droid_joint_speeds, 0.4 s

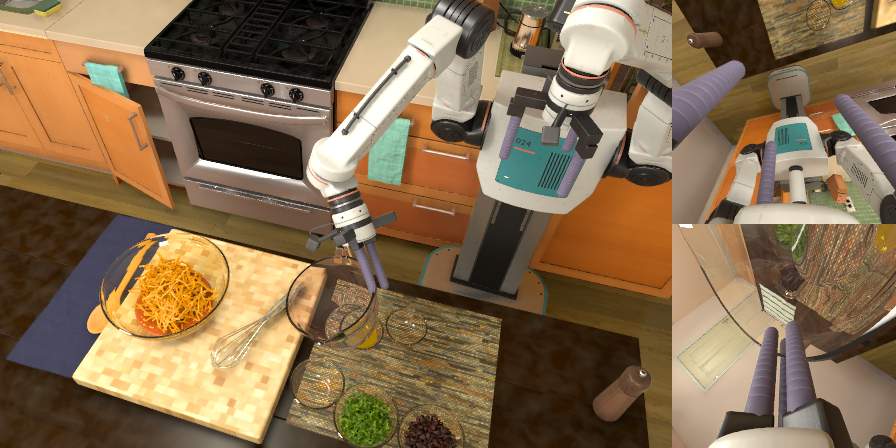R joints 160 0 -22 96 82 -72 -3, 688 -273 274, 50 55 -67, -24 -65 -72, 12. L joints 157 -11 38 40 59 -154 102, 513 -50 509, 0 0 -100, 0 -100 0, 116. Torso joints 679. Camera 1237 -159 1094, -62 -22 -76, -34 94 0

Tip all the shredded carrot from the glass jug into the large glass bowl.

[0.15, -0.17, 0.17, 0.27, -0.06, 0.03, -0.62, 1.00, 0.00, 0.00, 0.00, 0.00, 0.00, 0.01, 0.00, 0.00, 0.001]
